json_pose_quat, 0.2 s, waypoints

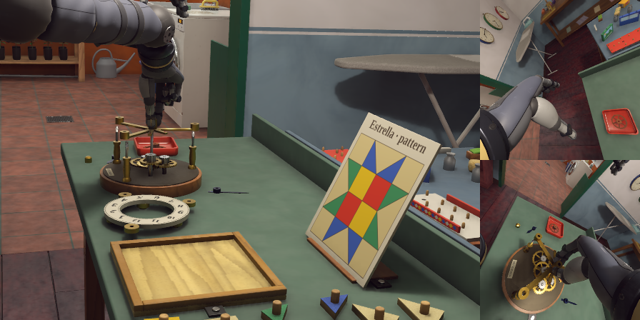R 462 -310 928, 2 3 -100, 58 81 3, 7, tips 16 35 124, 23 57 126, 7 58 125, -10 43 56, -22 42 51. L 630 -25 1109, 0 0 -100, -100 0 0, 96, tips 15 12 123, 21 -106 124, 4 -106 125, -13 -107 122, -28 -104 102. Base. Camera -137 -1465 1230, 55 79 -28, 83 -56 5
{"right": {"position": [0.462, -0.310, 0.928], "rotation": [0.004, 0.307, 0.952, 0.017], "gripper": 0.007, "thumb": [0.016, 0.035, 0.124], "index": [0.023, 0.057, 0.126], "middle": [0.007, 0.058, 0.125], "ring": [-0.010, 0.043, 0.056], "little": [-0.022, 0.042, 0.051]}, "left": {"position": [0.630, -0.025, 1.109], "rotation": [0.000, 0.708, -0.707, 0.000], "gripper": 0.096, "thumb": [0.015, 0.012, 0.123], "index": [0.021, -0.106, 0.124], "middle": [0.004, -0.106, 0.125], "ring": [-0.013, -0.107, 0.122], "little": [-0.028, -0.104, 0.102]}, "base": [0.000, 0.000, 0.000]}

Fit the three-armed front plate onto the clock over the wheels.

{"right": {"position": [0.462, -0.309, 0.928], "rotation": [0.004, 0.301, 0.954, 0.017], "gripper": 0.000, "thumb": [0.020, 0.054, 0.117], "index": [0.021, 0.045, 0.121], "middle": [0.006, 0.051, 0.122], "ring": [-0.011, 0.043, 0.055], "little": [-0.021, 0.041, 0.052]}}
